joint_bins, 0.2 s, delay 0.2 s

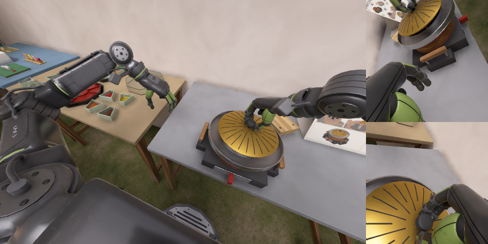R joints 111 47 -98 120 83 -58 42, 442 -83 195, -1 4 -100, 80 60 2, 15, tips 15 31 124, 24 64 126, 6 57 125, -10 43 56, -22 42 51. L joints 75 71 -59 107 113 -78 -39, 417 265 175, 1 0 -100, -26 97 0, 63, tips 15 -8 124, 24 -86 125, 6 -86 125, -10 -40 66, -22 -39 60. Torso joints 397. Base. Head 23 48. Camera 96 31 514, 61 26 -75, 39 -92 0

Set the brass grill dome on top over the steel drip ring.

125 128 127 129 123 130 130 0 128 128 128 128 128 128 128 128 128 128 128 128 128 128 128 128 128 128 128 128 128 128 168 128 128 128 128 128 128 128 128 128 128 128 128 128 128 128 128 128 128 128 128 128
